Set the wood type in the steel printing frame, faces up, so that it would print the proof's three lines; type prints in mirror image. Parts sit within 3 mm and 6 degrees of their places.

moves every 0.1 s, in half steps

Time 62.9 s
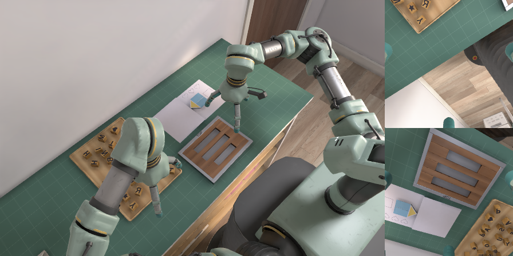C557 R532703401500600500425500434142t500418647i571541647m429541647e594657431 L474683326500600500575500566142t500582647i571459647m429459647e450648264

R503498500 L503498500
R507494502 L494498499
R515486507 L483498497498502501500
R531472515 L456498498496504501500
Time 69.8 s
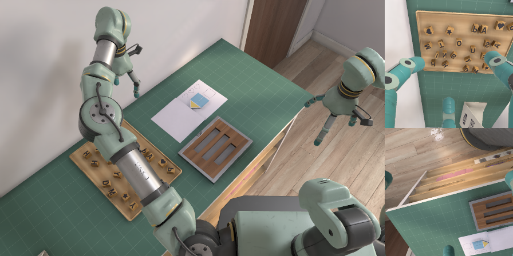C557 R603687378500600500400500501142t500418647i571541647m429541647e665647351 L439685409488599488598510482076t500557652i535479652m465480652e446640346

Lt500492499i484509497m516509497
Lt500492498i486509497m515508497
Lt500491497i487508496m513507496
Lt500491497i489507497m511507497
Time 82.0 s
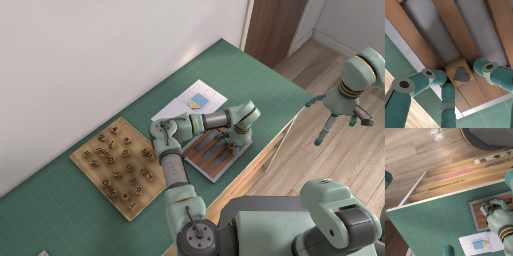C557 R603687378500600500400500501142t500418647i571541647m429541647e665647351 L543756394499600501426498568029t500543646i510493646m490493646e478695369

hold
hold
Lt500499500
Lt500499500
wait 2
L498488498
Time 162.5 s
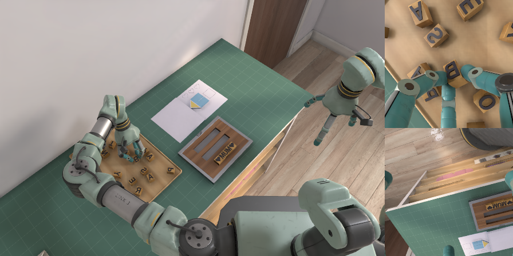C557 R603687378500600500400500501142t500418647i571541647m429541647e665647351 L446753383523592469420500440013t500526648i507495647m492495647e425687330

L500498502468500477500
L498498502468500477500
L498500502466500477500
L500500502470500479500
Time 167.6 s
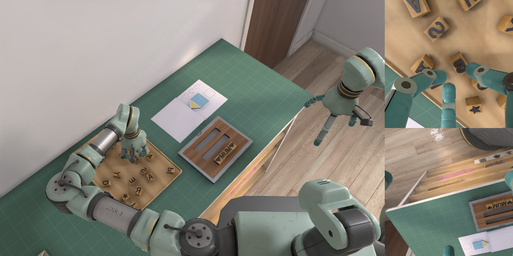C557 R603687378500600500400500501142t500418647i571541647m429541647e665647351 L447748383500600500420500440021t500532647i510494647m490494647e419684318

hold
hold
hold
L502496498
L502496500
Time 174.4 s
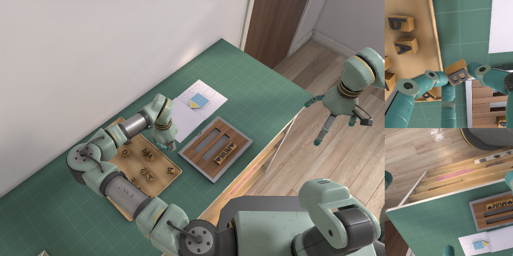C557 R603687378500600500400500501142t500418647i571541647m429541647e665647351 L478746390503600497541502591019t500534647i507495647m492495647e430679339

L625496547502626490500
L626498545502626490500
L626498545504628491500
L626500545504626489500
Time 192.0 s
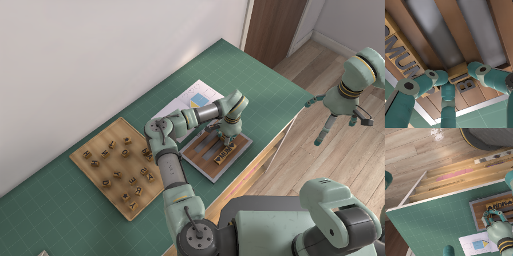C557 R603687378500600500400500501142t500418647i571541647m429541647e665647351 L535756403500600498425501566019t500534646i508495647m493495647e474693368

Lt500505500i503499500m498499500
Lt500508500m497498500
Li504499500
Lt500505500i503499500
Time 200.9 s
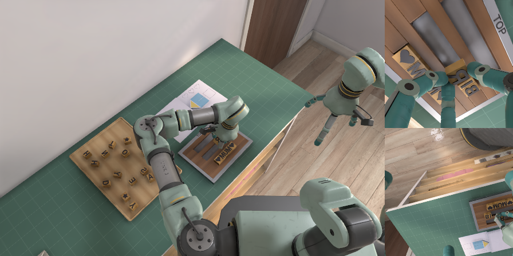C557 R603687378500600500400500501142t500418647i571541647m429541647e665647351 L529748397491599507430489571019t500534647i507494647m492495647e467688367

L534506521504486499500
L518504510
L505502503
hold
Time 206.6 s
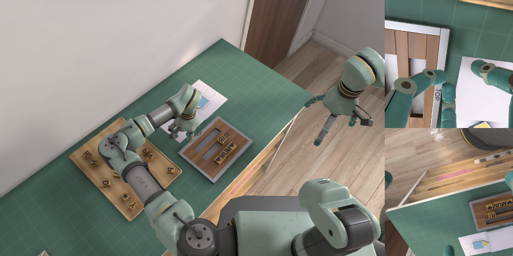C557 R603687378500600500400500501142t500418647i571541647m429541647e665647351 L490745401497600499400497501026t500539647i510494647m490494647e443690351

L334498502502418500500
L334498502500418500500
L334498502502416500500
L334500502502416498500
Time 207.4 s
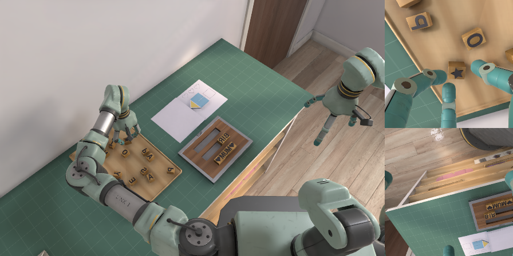C557 R603687378500600500400500501142t500418647i571541647m429541647e665647351 L434747402500600499443499418026t500539647i510494647m490494647e426689331

L408510499502454500500
L433508500502466500500
L461506500502478500500
L480504498
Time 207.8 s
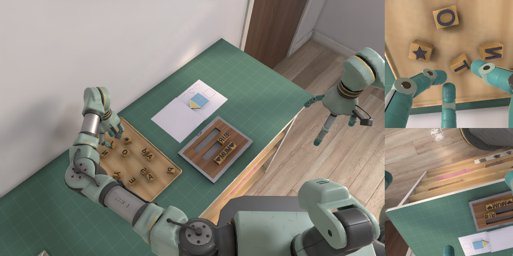C557 R603687378500600500400500501142t500418647i571541647m429541647e665647351 L420749402500600500464500407026t500539647i510494647m490494647e426690331

L495500497
hold
hold
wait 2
L502496498500498500500
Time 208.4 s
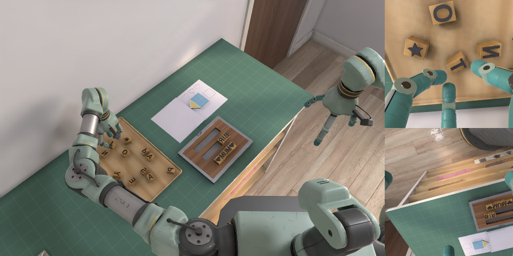C557 R603687378500600500400500501142t500418647i571541647m429541647e665647351 L419750402500600500465500406026t500539647i510494647m490494647e426690331

L504496499
hold
L505496497
hold
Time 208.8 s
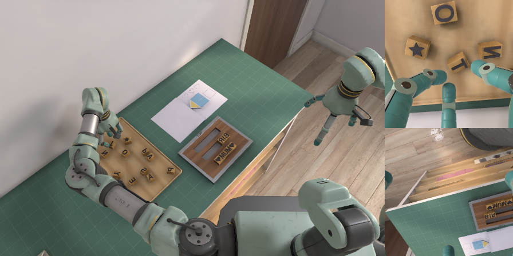C557 R603687378500600500400500501142t500418647i571541647m429541647e665647351 L419750402500600500466500406026t500539647i510494647m490494647e426690331

hold
hold
L502506498
L504518499500502500500
L504528499
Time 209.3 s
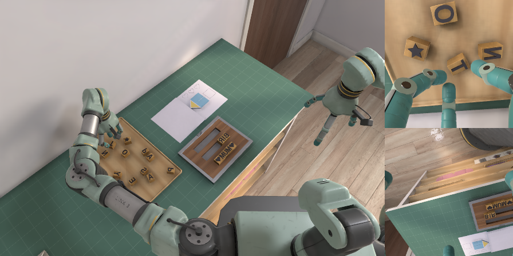C557 R603687378500600500400500501142t500418647i571541647m429541647e665647351 L419751402500600500466500406026t500539647i510494647m490494647e427691331

L502528498
L500522498
L501516496
hold
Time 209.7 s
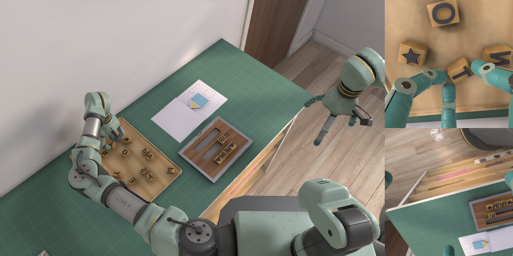C557 R603687378500600500400500501142t500418647i571541647m429541647e665647351 L419756402500600500465500406026t500539647i510494647m490494647e427693332

L503502496
hold
hold
Lt500495500i497502500m503502500
hold
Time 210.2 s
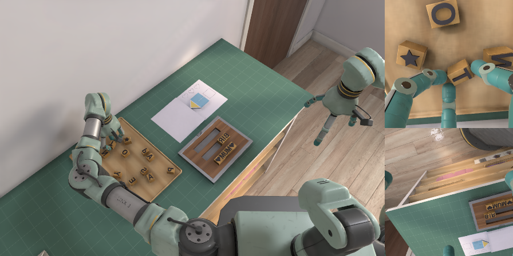C557 R603687378500600500400500501142t500418647i571541647m429541647e665647351 L419756402500600500466500406025t500539647i509494647m490494647e427693332

Lt500495500
Lt500495499i498502499m503502499
Lt500493499i498503498m504503498
Lt500491498m505504498
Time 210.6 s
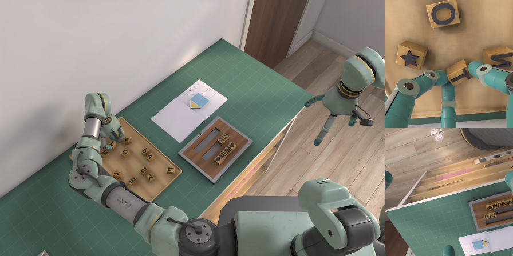C557 R603687378500600500400500501142t500418647i571541647m429541647e665647351 L419756402500600500466500406020t500535647i508495647m492495647e427693332

Lt500490497i498504498m505505497
Lt500490497i498505497
Lt500490497i497506497m504507497
hold
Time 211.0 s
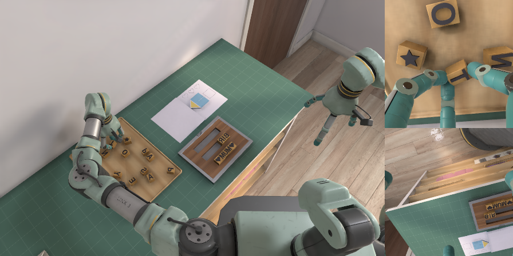C557 R603687378500600500400500501142t500418647i571541647m429541647e665647351 L419756402500600500465500406019t500534647i508495647m493494647e427693332

hold
L503484496
L503472496
L502458498
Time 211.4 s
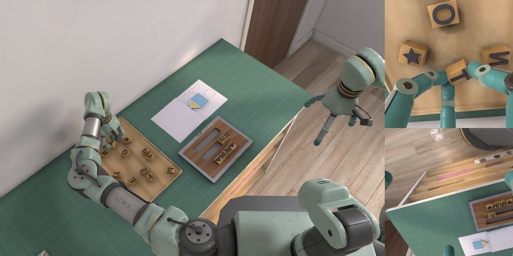C557 R603687378500600500400500501142t500418647i571541647m429541647e665647351 L419754402500600500466500406019t500534647i508495647m494494647e427693331

L505454497
L515452497502506502500
L531456496502516502500
L560468494502530502500
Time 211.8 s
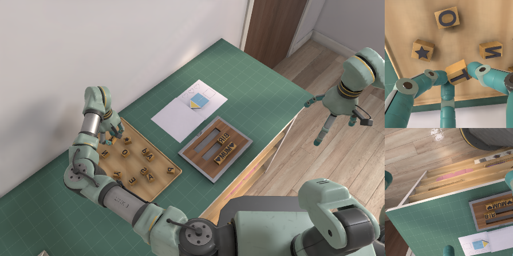C557 R603687378500600500400500501142t500418647i571541647m429541647e665647351 L422747402499600501461500408019t500534647i508495647m494494647e426689331

L590480492502544502500
L623490489502560502500
L644494487501574504500
L658496486501580504500
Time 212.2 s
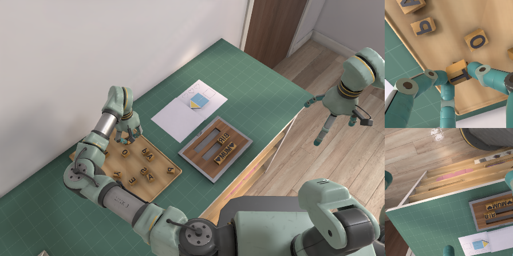C557 R603687378500600500400500501142t500418647i571541647m429541647e665647351 L443745401497600502430500428019t500534647i508495647m494495647e426689330

L662498487501582506500
L664498487501582506500
L664498485499584506500
L664496485499584506500
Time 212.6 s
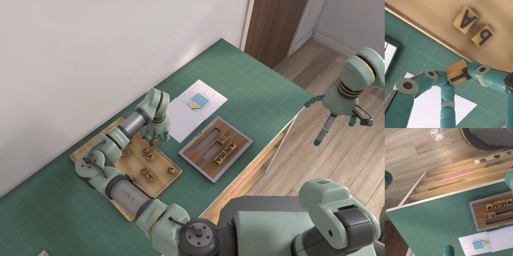C557 R603687378500600500400500501142t500418647i571541647m429541647e665647351 L471746399495600504405496470019t500534647i508495647m494495647e431690338

L662496487499582506500
L662500487499582506500
L662502487498582508500
L658504486498580508500
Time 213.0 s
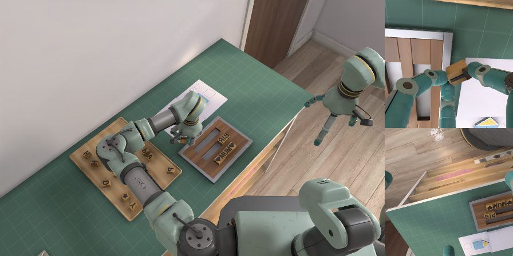C557 R603687378500600500400500501142t500418647i571541647m429541647e665647351 L498746397493600506402492519019t500534647i508495647m494495647e443690351

L654506487498578508500
L637510488496570507500
L621512489496560507500
L592512491499546506500
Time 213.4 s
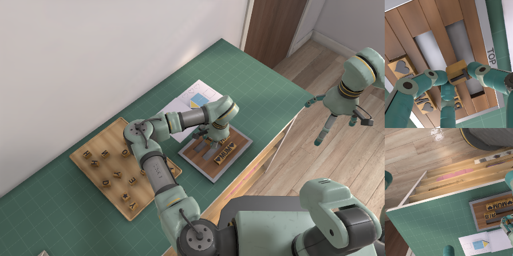C557 R603687378500600500400500501142t500418647i571541647m429541647e665647351 L522748396491599507419488557019t500534647i508495647m494495647e460689363

L567510492499534504500
L540508494500522502500
L521504496
hold
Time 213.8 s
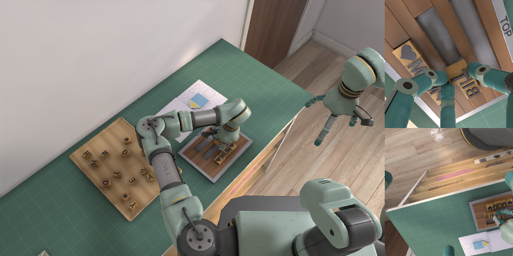C557 R603687378500600500400500501142t500418647i571541647m429541647e665647351 L529750395490599508427487567019t500534647i508495647m494495647e468689367

hold
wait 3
L496498497
hold
hold
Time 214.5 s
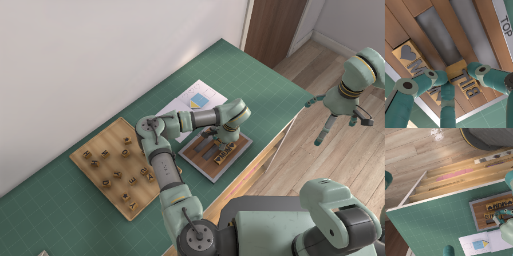C557 R603687378500600500400500501142t500418647i571541647m429541647e665647351 L529750395491599508427487567019t500534647i508495647m494495647e468689367

hold
L498508500501498496500
L498518502501496494500
L498524502
L498520500
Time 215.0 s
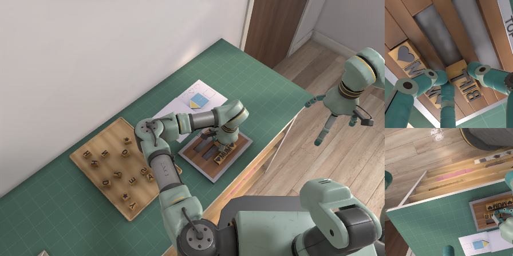C557 R603687378500600500400500501142t500418647i571541647m429541647e665647351 L529753396493599508425489566019t500534647i508495647m494495647e467692366

hold
L501504496500498498500
L498498498494500491500
L496498501487500485500
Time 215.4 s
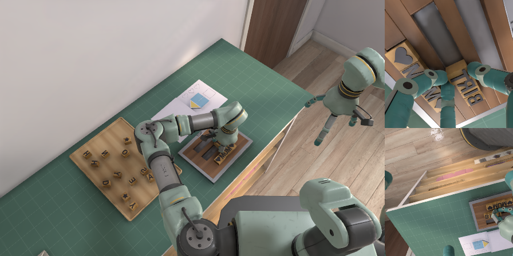C557 R603687378500600500400500501142t500418647i571541647m429541647e665647351 L529754396494600508425491565019t500534647i508495647m494495647e467694365

L493502503485500485500
L497506504490500490500
L502508502495500495500
hold
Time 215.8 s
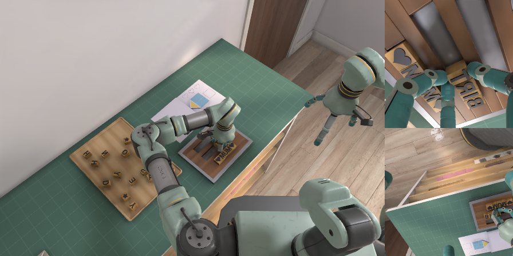C557 R603687378500600500400500501142t500418647i571541647m429541647e665647351 L529755396502600501425501566019t500534647i508495647m494495647e465696364

L504500501
L502498498
L501498496
hold
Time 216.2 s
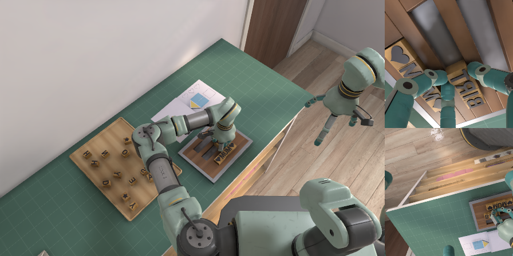C557 R603687378500600500400500501142t500418647i571541647m429541647e665647351 L529756397502600501425501566019t500534647i508495647m494495647e465696364

hold
hold
Lt500507500i503499500m498499500
Lm497498500
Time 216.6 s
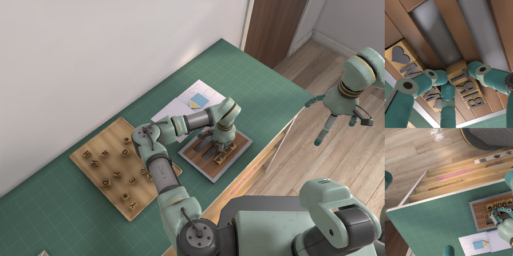C557 R603687378500600500400500501142t500418647i571541647m429541647e665647351 L529756396502600501425501566020t500535647i508495647m493495647e465696364

Lt500507500i503499500
Lt500505500i502499500
Lt500501500i500499500m499500500
Lt500498500i499500500
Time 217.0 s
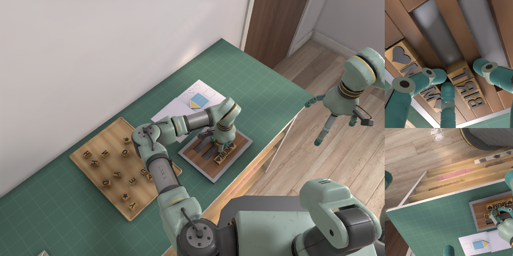C557 R603687378500600500400500501142t500418647i571541647m429541647e665647351 L529756396502600501425501566027t500541647i511494647m491494647e465696364

Lm500501500
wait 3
L500488498
L500476498
L500462498
